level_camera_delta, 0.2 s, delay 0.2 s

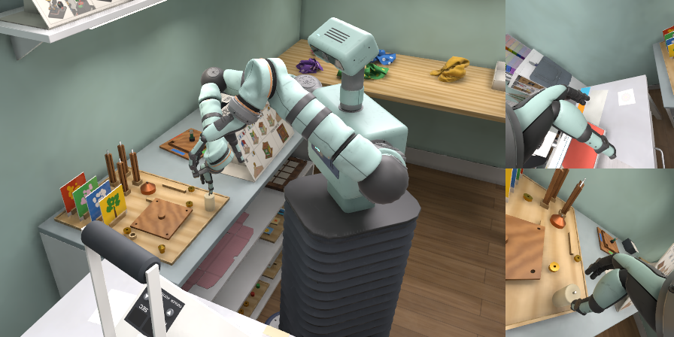R -151 930 1300, 0 100 1, -38 -1 92, 50, tips 13 8 105, 20 70 106, 6 71 105. L -71 525 815, 0 100 0, 95 0 31, 81, tips 13 10 103, 18 -89 104, 3 -90 105. Base. Camera 1036, 0 55 83, 100 0 0

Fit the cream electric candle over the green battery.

R502507493499499500500t500500500i500500500m500500500 L500500501 B500500500
